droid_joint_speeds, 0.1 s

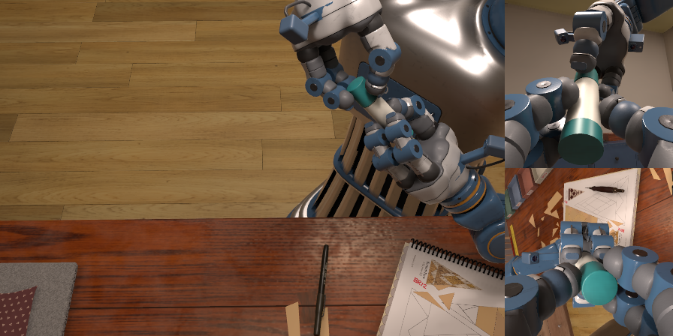R joints -32 31 -16 99 42 48 66, 470 93 1082, 4 70 -71, 28 -69 -66, 12, tips 0 -15 115, 16 19 116, -15 20 116. L joints 76 89 64 113 44 54 -64, 450 135 1032, 32 -69 64, -91 -42 0, 10, tips 0 18 115, 16 -16 117, -16 -15 118. Torso joints 147. Camera 868 327 1501, -43 -44 -79, -72 70 0

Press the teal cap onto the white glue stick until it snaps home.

[-0.04, 0.04, 0.04, 0.09, 0.06, -0.17, 0.00, 1.00, 0.000, 0.000, 0.000, 0.000, 0.000, 0.000, 0.001, -0.013, -0.006, 0.00, 0.00, 0.00, 0.00, 0.00, 0.00, 0.00, 1.00, 0.000, 0.000, 0.000, 0.000, 0.000, 0.000, 0.000, 0.000, 0.000, 0.000]
